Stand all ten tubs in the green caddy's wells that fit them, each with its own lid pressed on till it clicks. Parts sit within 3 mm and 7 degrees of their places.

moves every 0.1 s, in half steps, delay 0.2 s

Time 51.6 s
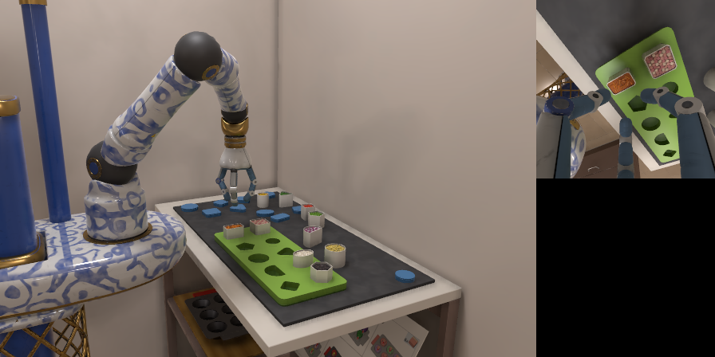C515 R476597560499600499584500446044t500470646i526515646m474515646e464500488

hold
hold
R501498502
R503486503501502497500
R510466509506502493500e474480495
R516442513508504488500e454464493
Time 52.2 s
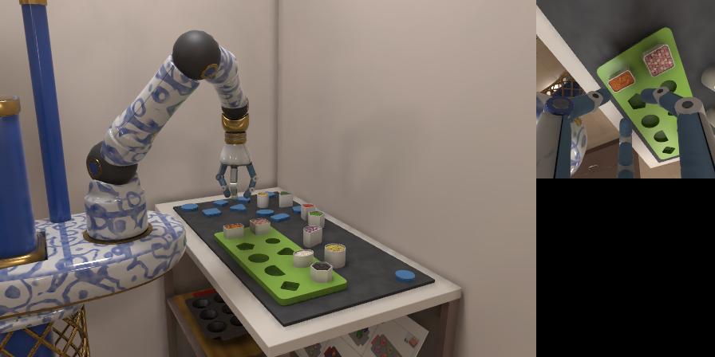C515 R477595560499600499584500445044t500470646i526515646m474515646e463499488

R518420518511504485500e436454496
R513402527514502481500e416446502
R506392536512500478500e402442514
R495390545510498477500e391440534
R479400560507494475500e384444554
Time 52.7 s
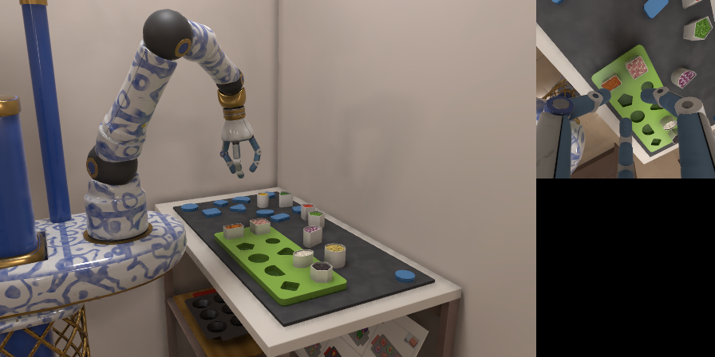C515 R481570568517598510582492443044t500470646i526515646m474515646e445487488

R466422576502490478500e386454577
R455452590497486482500e394466601
R448490601493482488500e410480619
R445530604488482496500e433496631
R445568604487482505500e458514636
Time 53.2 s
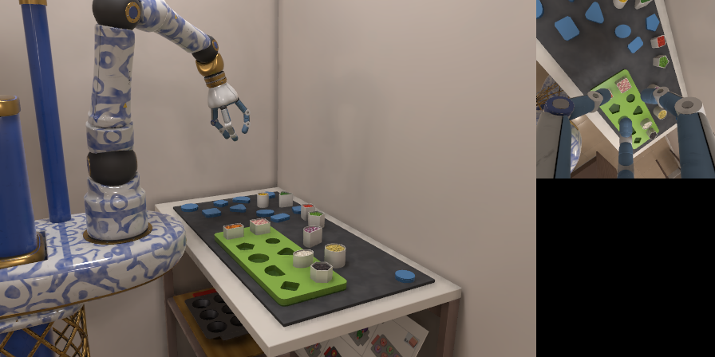C515 R472556587531594512585478451044t500470646i526515646m474515646e417476510

R449596597486482514500e482526630
R452614582489484520500e504536621
R454620566490488523500e521540606
R458614552493492526500e532542589
R463602537495494526500e536540572
